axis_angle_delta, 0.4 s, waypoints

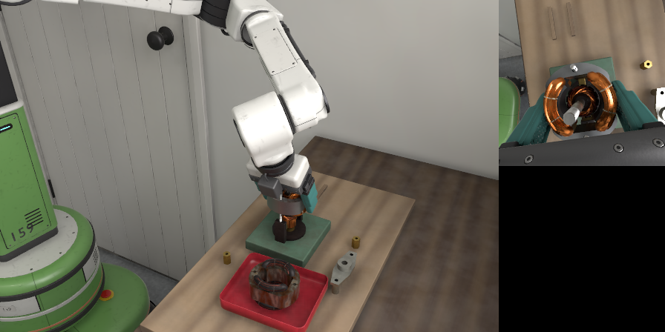R 763 212 118, -10 44 -89, 98 22 0, 76. Camera 1235 -386 677, -58 61 -54, 74 68 -3

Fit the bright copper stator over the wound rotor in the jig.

position: 0.0 0.0 -2.0; rotation: 0.96 -0.27 -0.11 0.1; gripper: 6.6
